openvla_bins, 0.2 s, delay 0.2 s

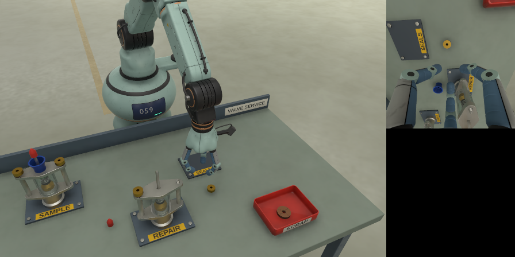R 25 115 880, 0 80 60, -19 59 -78, 41, tips 0 -29 147, 25 15 146, -25 14 147. Base. Camera 1566, 0 -79 -61

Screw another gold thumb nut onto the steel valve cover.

135 143 146 128 90 99 74 128 128 128 128 128 128 128 128 128 128 128 128
